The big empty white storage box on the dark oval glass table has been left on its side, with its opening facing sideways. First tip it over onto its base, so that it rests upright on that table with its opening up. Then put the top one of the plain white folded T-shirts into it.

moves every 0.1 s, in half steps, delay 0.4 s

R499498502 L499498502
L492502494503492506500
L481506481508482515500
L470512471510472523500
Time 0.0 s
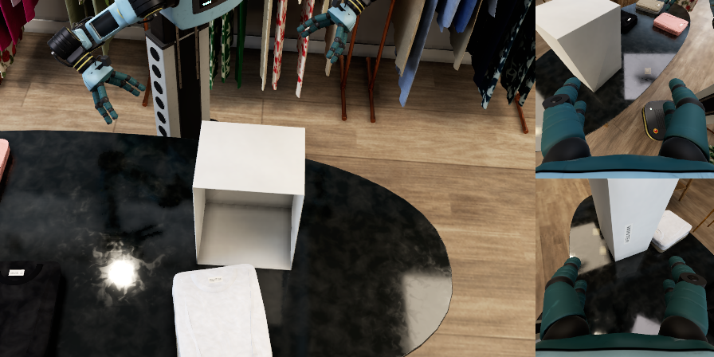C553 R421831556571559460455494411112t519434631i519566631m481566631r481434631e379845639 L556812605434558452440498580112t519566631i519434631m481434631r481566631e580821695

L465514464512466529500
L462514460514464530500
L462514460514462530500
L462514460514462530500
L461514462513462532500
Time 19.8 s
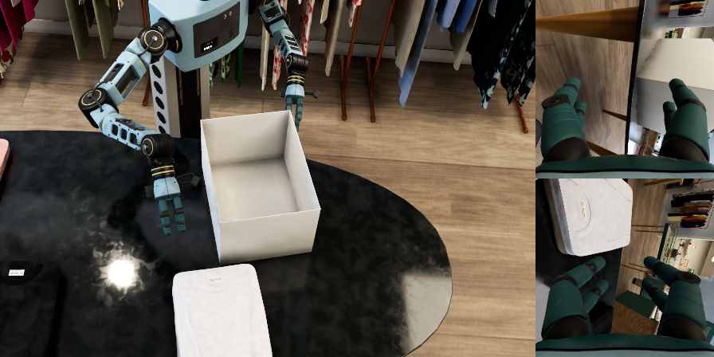C553 R461863474523555420515416448049t519467631i519533631m481533631r481467631e398855572 L548918622494542410497409458112t518566631i519434631m481434631r481566631e532904745

R501554503e501556498 L499556502e502556501
R499556502e500556500 L501556503e500556500
R499552502e501556498 L501554503e500556500
R498552504e503556499 L501552503e501556498
R500548504e503556499 L499550502e501556498
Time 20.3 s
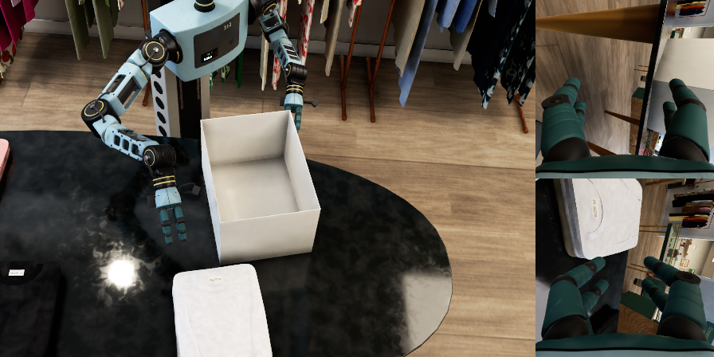C553 R461874474523554420515416448049t519467631i519533631m481533631r481467631e398866572 L547929622494542410497409458112t518566631i519434631m481434631r481566631e532916745

R501540503e504554497 L499542502e502556496
R501530503e505542498 L499532502e501546498
R501520503e504528497 L501522503e501530498
hold
hold
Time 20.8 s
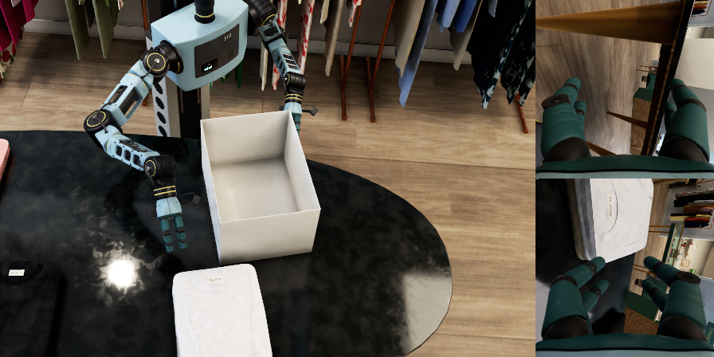C553 R461885474524555420515416448049t519467631i519533631m481533631r481467631e398877572 L547940622494542410497409458112t518566631i519434631m481434631r481566631e532927745

hold
hold
R501524494499500502500
R502546483
R502560474
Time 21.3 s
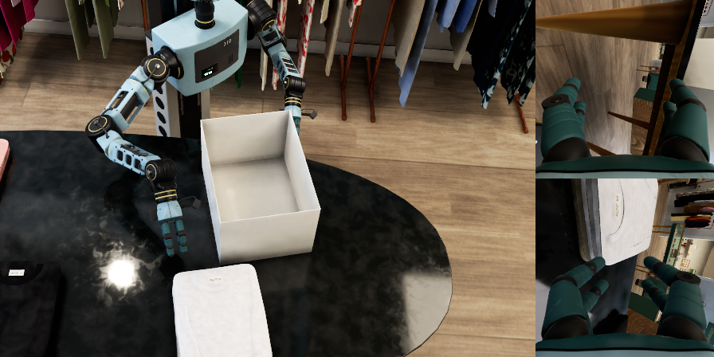C553 R461887474523554420515416448049t519467631i519533631m481533631r481467631e398881572 L548942622494542410497409458112t518566631i519434631m481434631r481566631e532931745

R504558471
R505540469
R504522466
R493508462
R480502456
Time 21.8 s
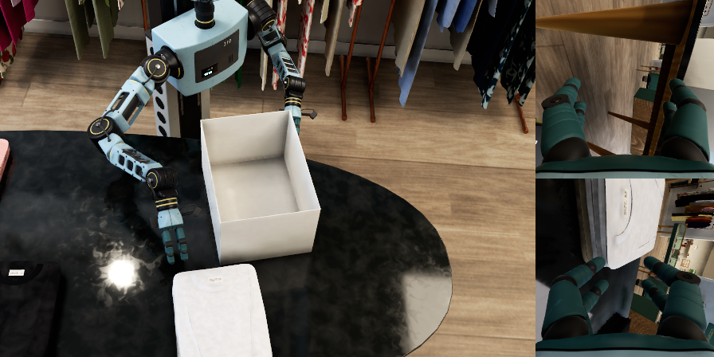C553 R461896470523555419515416448049t519467631i519533631m481533631r481467631e400883571 L548942622494542410497409458112t518566631i519434631m481434631r481566631e532931745

R471498448500498500500
R464498443
R464498439
R465498437
R470498441494500499500
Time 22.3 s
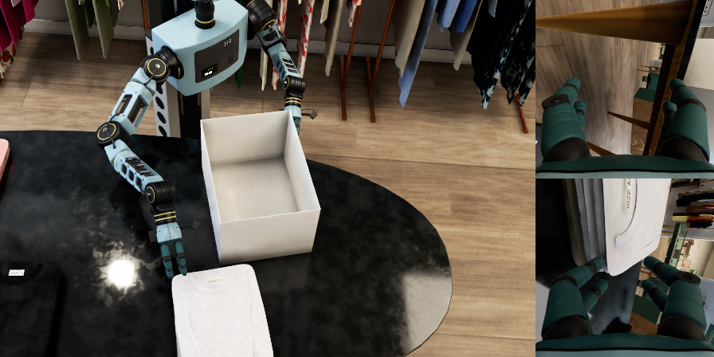C553 R459899461523555420516416447049t519467631i519533631m481533631r481467631e407885569 L548942622494542410497409458112t518566631i519434631m481434631r481566631e532931745

R475498449490500497500
R480498460484500496500
R485498472482500495500
R486498488488500498500
R488498501496500500500
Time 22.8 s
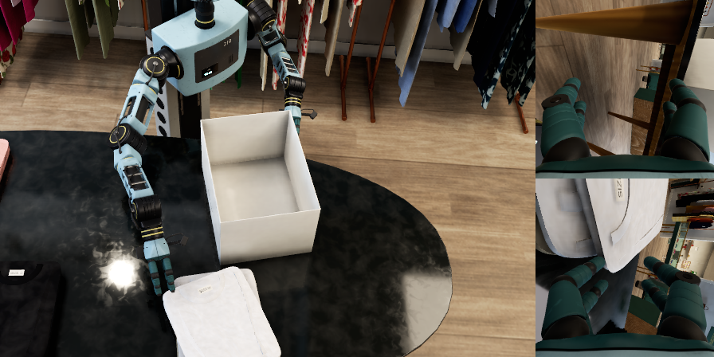C553 R453899448525554419516416449050t519467631i519533631m481533631r481467631e418882565 L548943622494542410497409458112t518566631i519434631m481434631r481566631e532931745

R492496507502500501500
hold
hold
hold
hold
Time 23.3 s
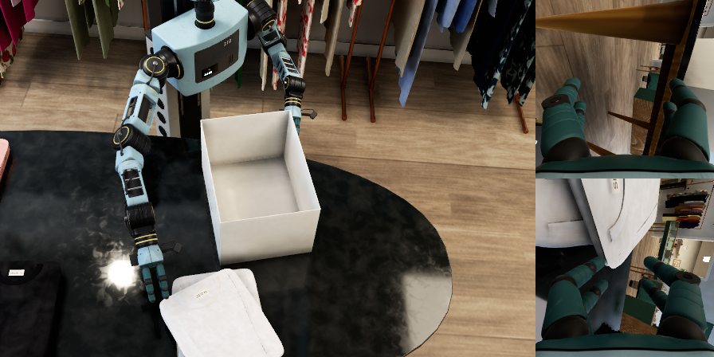C553 R450899445526548416515412454050t519467631i519533631m481533631r481467631e419882565 L547942622494542410497409458112t518566631i519434631m481434631r481566631e532931745

R504514509507500504500
R508532515512500504500
R509542509507500504500
R505542498496500500500
R504530484479500493500
R505516478467500490500
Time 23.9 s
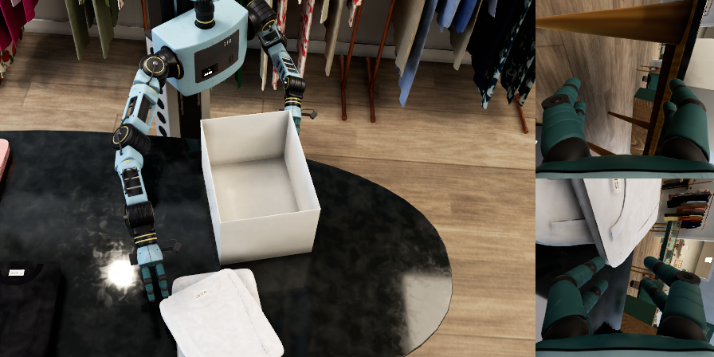C553 R450900446526550418515414452050t519467631i519533631m481533631r481467631e419882565 L548942622494542410497409458112t518566631i519434631m481434631r481566631e532931745

R501504480464500488500
R500500487465500489500
R500498491467500490500
R500498491471502491500
R500498496479502493500
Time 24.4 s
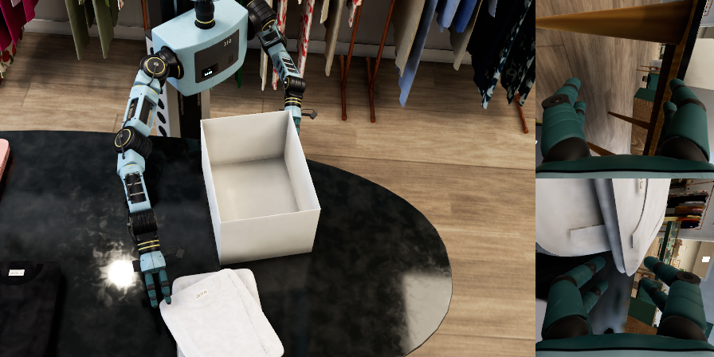C553 R452906443527542413513409460050t519467631i519533631m481533631r481467631e420887566 L548943622494542410497409458112t518566631i519434631m481434631r481566631e532931745

hold
R501496503494500499500
L499498502
hold
hold
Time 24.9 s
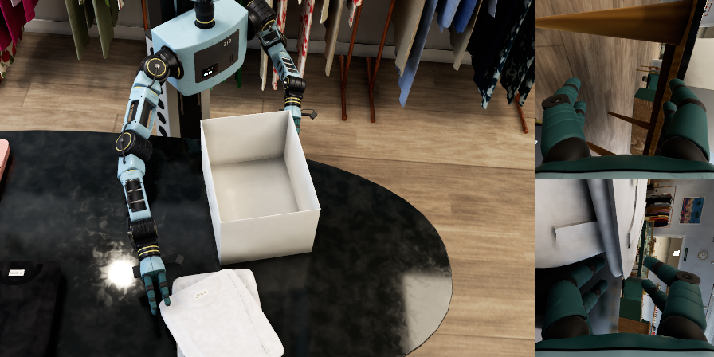C553 R452906441528523407507403478050t519467631i519533631m481533631r481467631e419891567 L548943622494542410497409458112t518566631i519434631m481434631r481566631e532931745

R502482501t500505500i500495500m500495500r500505500
R503466499
R511458497t500505500i500495500m500495500r500505500
R522460498496500503500i500494500m500494500r500506500
R534476500495498504500t500499500i500494500m500494500r500506500
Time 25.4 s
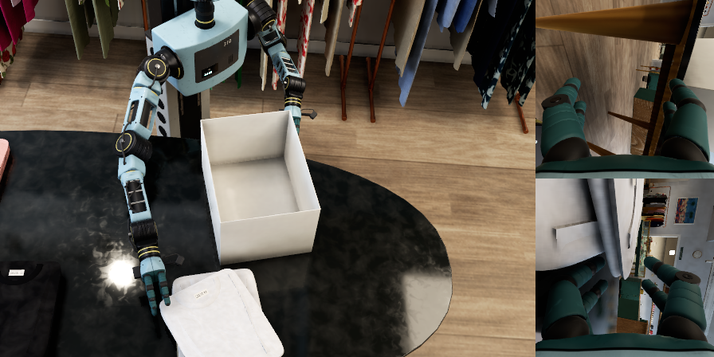C553 R452906441529521406507402480049t519467631i519532631m481532631r481468631e419891567 L547942622494542410497409458112t518566631i519434631m481434631r481566631e532931745

R542494502495498506500t500499500i500494500m500494500r500506500
R538504504i500494500m500494500r500506500
R532506503495500504500i500494500m500494500r500506500
R519504503i500494500m500494500r500506500
Ri500494500m500494500r500506500
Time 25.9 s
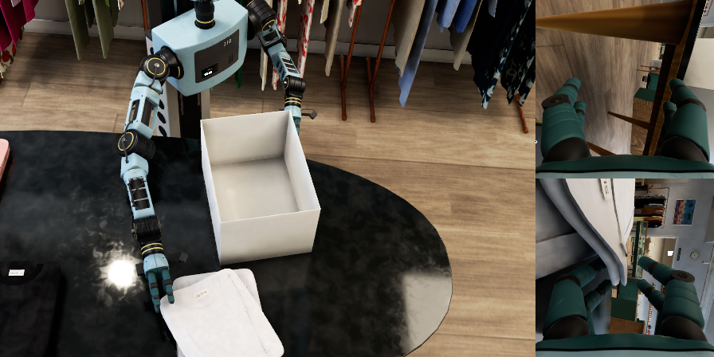C553 R456900440529520406509402482036t519471631i519524631m481524631r481476631e423889566 L547942622494542410497409458112t518566631i519434631m481434631r481566631e532931745

R504500502i500494500m500497500r500501500
Rt500505499i500492497m500492497r500509497
Rt500516495i500477489m500477489r500525489
Rt500526490i500465478m500464478r500539477
Rt500525489i500464475m500462475r500543473
